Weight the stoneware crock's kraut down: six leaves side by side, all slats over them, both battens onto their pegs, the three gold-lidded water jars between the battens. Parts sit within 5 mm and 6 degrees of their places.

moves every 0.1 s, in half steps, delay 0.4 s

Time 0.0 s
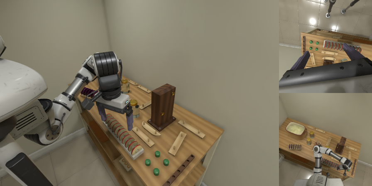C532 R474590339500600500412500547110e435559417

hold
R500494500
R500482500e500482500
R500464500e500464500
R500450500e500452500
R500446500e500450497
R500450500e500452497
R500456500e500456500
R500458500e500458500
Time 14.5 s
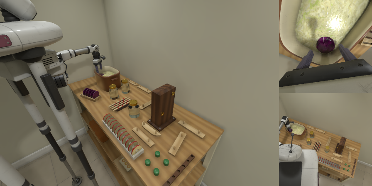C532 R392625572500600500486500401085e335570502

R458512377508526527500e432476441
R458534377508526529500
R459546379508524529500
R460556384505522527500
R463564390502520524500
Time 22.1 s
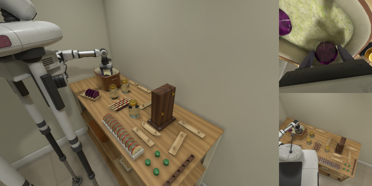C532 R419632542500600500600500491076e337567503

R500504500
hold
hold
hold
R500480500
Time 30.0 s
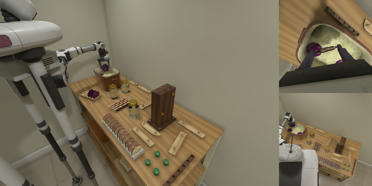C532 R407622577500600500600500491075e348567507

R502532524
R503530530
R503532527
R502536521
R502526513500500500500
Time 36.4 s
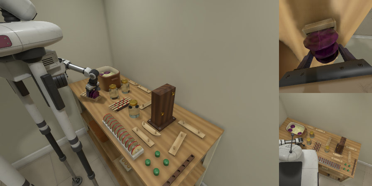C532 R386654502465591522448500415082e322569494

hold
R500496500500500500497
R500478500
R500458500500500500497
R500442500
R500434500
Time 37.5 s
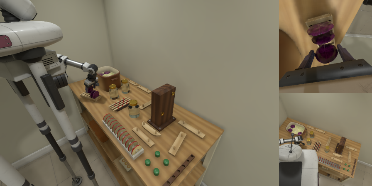C532 R386642502465591522448501415076e320562492

R551418593492474471500
R557436607492474471500
R560452615490474472500
R562472619489474474500
R562494619489476476500
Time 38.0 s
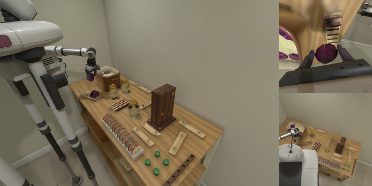C532 R394615517479597513463504407076e318554488

R554522609494482483500
R545544593497488489500
R530556562
R516558533
R505546513
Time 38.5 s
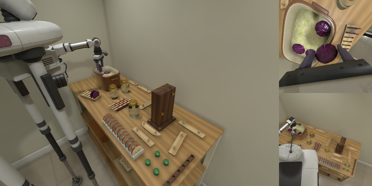C532 R409609545498600501484500401076e332559499

R500532506
R499518501500500500500
R500512500
hold
hold
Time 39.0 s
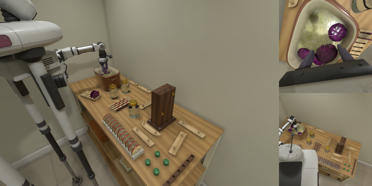C532 R413621554500600500486500401076e338566503

hold
R501516499
R503534500
R497544500
R487538502
R476532502
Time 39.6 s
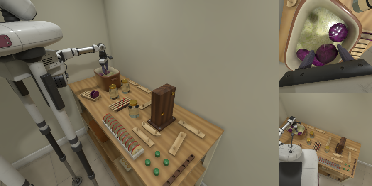C532 R413622554500600500486500401076e338567503

R469528504
R473534503
R480534504
R487526502
R493518502500500500510
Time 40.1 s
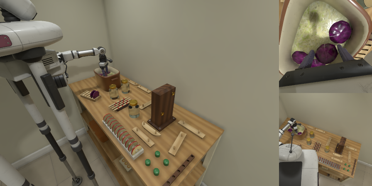C532 R411630554500600500486500401076e336571503

R497510500
hold
hold
hold
hold
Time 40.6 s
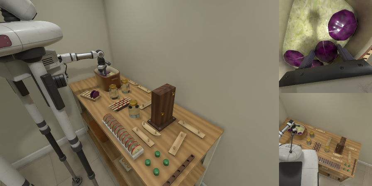C532 R406637555500600500486500401076e333574502

R500478500
R500456500
R500438500
R500434494501500501500
R497422473503504503500
R493416445505510510503e479454481
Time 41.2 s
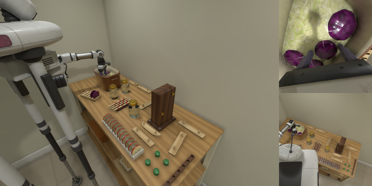C532 R406635555501600500486500401086e333574501

R491424413508516515500
R490444390509520519506
R487470375510522525500
R484490369508524527500
R486510368507526528500
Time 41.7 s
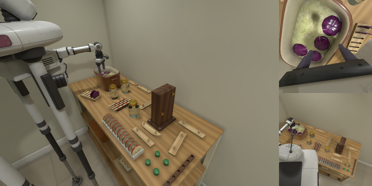C532 R405615545495600504480503402086e329562498

R486526370507526528500
R486548379505524527500
R488568392504520525500
R492584414502514518500
R494590438502510513500
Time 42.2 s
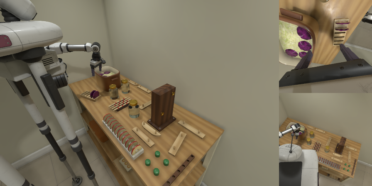C532 R402612517478596515461505408092e326552493

R497580465
R499564483499502501500e516538521
R500544494e508532512
R500530497
R500516500
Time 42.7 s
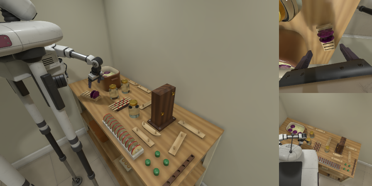C532 R399632494464591523448501414092e335553499

R500510500
hold
hold
hold
R500520500
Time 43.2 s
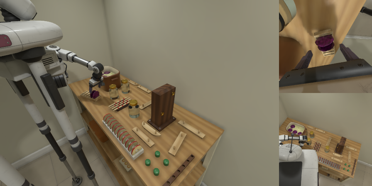C532 R399639493464591522448500414092e336558501

R499544501
R499562501
R501562501
R500548500501500501500
R500530500500500500497
R500514500500500500500
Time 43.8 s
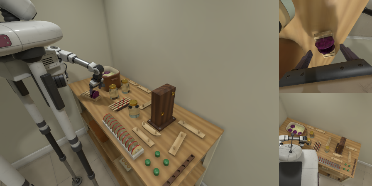C532 R399644493465591522448500414092e337560502

R500506500
R500502500
hold
hold
hold
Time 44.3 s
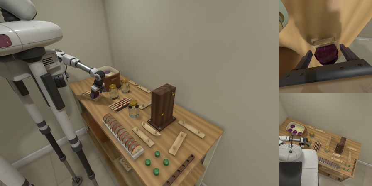C532 R399654494464591522448500414092e339566504

R500500500500500500497
hold
R500500500500500500497
hold
R500500500500500500497
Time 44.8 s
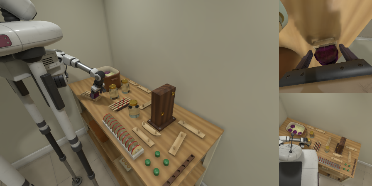C532 R399654494464591522448500414085e339566504

hold
R500498500500500500497
R500480500
R500460500500500500497
R500436500500502500500e482466487
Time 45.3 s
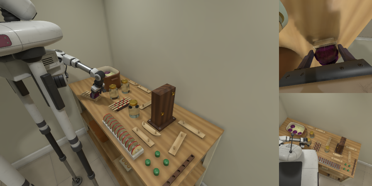C532 R399654494464591522448500414080e339566504

R502422504496506499497
R505402515489516498500
R511388529484528496497
R516384547479538494500e459458462
R523392564474546493497
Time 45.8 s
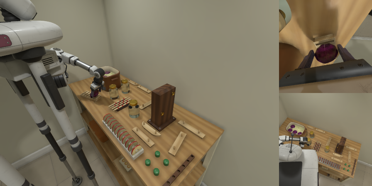C532 R399647494464591522448500415078e338562503

R528408582473554491500
R531422596475558488500
R536440609475560486500
R538454616478560485497
R538472622481560485500
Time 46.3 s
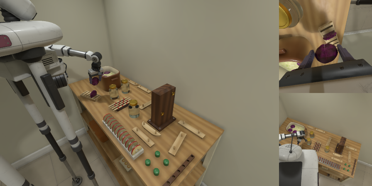C532 R402621502473595516428492431076e328551494

R538486624484556485500
R538506624488550486500
R536524620492542488500
R531544602495528490500
R523556581498516496500
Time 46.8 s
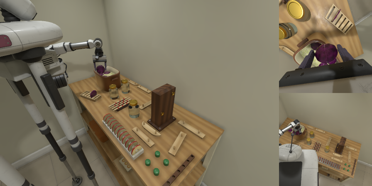C532 R411606529490599506403491477075e331556498

R515560552501506499500
R508554527
R503542511
R502528504
R500516500
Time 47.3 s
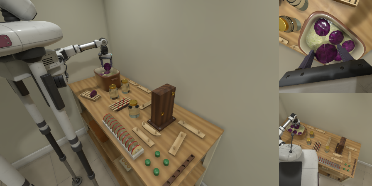C532 R419612555500600499400500508075e345565506

R500510500
R500504500
hold
hold
R500500500
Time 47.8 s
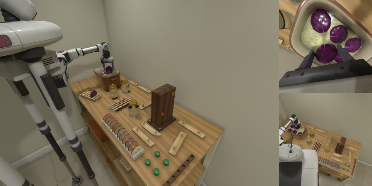C532 R420622559500600500400500509075e346570507

hold
R500510500
R499526499499502499500
R497538503
R498540509
R501534520
R503530527
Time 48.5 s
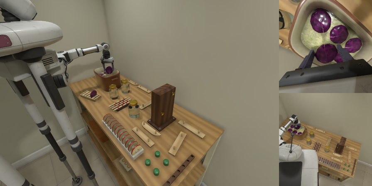C532 R420623559500600500400500509075e346570507

R503530530
R502536524
R502530518
R502522510
R499512504501500501510
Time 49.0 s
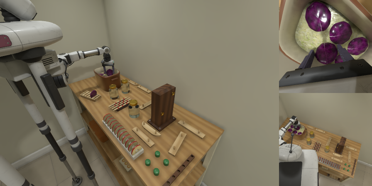C532 R420631562501600500400501509076e348574508

R499506501
hold
hold
hold
hold
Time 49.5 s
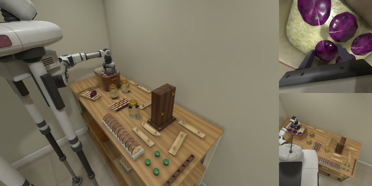C532 R421638566500600500400500510075e351578509

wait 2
R500480500
R500456497500498500500
R494430483501494501500
R486420465503486503500
R473420435506472508500
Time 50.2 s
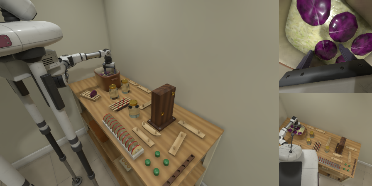C532 R421638566500600500400500509086e351578509

R463430407510460512505e439452471
R454448387513448515500
R450464380516440518507
R449480378521436516500
R449494375523434516500
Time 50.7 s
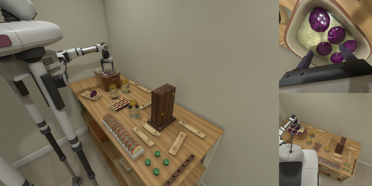C532 R416619555495600504400495492086e342566505

R448508373525434514500
R448520376526438513500e469472472
R451540382526444510500
R456558392523452507500
R466576412517466505500
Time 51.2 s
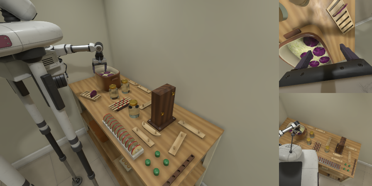C532 R404614528479597514417490445093e330557497

R476584435511478502500
R487578461504490501500
R493564480
R498544493
R499528499500500500500
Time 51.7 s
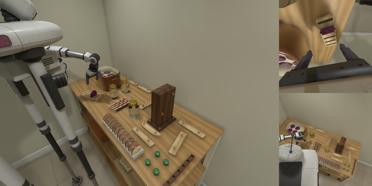C532 R393629500465591522447500415093e325555493

R500516500
R500510500
hold
hold
hold
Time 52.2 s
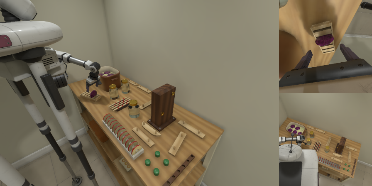C532 R392639498464591522448501415093e327559496

R500522500e503520506
R501544501
R501560501500498500500
R499560501
R500548500
R500530500500500500497
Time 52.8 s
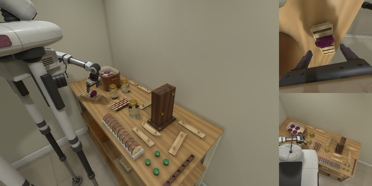C532 R392644498464591522448500415093e327563497

R500514500
R500506500
hold
hold
R500500500500500500497
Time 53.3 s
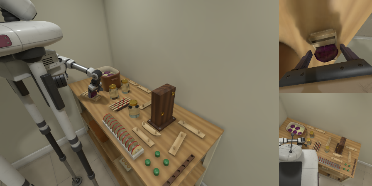C532 R392654498464591522449500414093e329569499

hold
R500500500500500500497
hold
R500500500500500500497
hold
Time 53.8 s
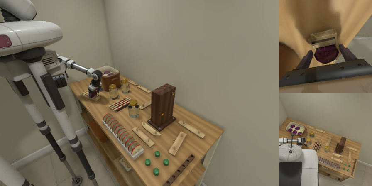C532 R392654498464591522449501414087e330569499

R500500500500500500497
hold
R500498500
R500480500500500500497
R500460500
R500438503503494497497
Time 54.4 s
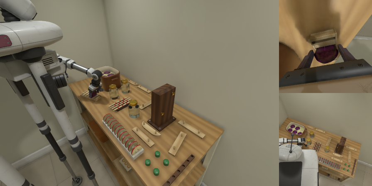C532 R392654498464591522449501414079e330569499

R503426506505484494500e481468482
R509418514512462487497
R514418521518440481500
R518426528520428478497e494452483
R518436530522424476500e498440482
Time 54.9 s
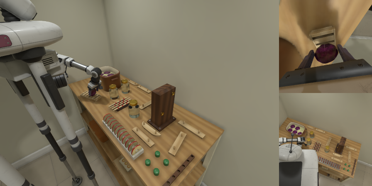C532 R392648498464591522450501414077e328565498

R520446532522424476500
R520452532519424477500
R521458533517424478497
R521460533516424479500
R521464533515424481500
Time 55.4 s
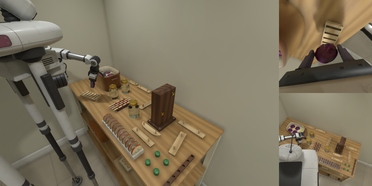C532 R396629503469593519497519402076e325554493

R521466533515424481500e507498504
R521470536515422481500e506510508
R523472534513422482500e510506509
R523472537511422483500
R523472537511422483500
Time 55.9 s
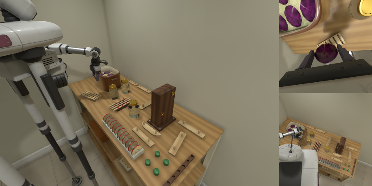C532 R401618511476596514562526426075e325550492

R523476537509420484500
R524478539508420486500
R527480541508420486500
R527480544505422486500
R526484546504422487500
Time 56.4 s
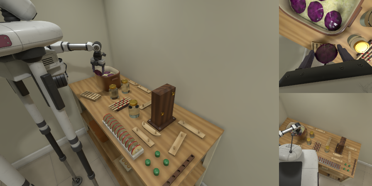C532 R406610520483598510597518484075e328550493

R528486547504420487500e528498514
R532490551502420489500
R535496557501420487500
R538508562500420489500
R538524565500422492500
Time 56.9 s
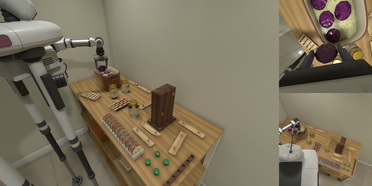C532 R414605532491599505582505557075e335546496

R535546559498438493500
R528564547498456496500
R515568530500478497500
R508558515501492499500
R502540504
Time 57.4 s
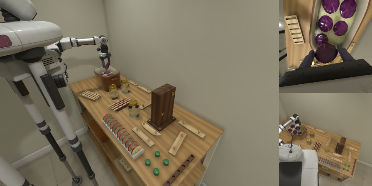C532 R423607547498600501528500596075e346549502

R500526500
R500516500
R500510500
hold
hold
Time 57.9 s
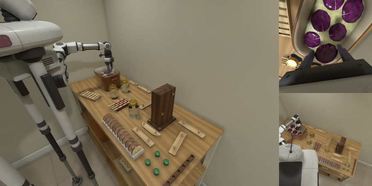C532 R426620552500600500514500599075e349554505

hold
R499516499
R499532499
R504542498
R513538498
R524532498
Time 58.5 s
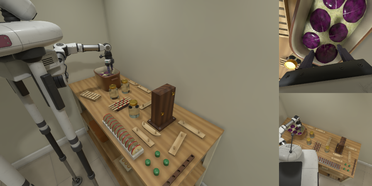C532 R426622552500600500514500599075e349556505

R530526497
R527532497
R520534499
R513526498
R507518498501498499510
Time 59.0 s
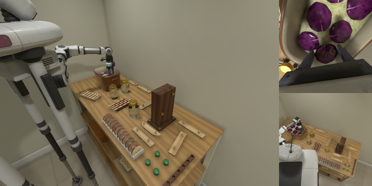C532 R428630551500600500514500599076e350559507

hold
R500504500499500499500
R500500500
hold
hold
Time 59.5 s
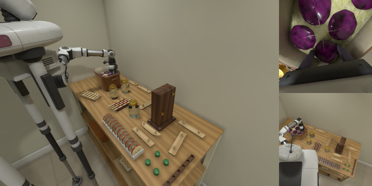C532 R433637551500600500514500599075e354563508

hold
hold
hold
hold
hold
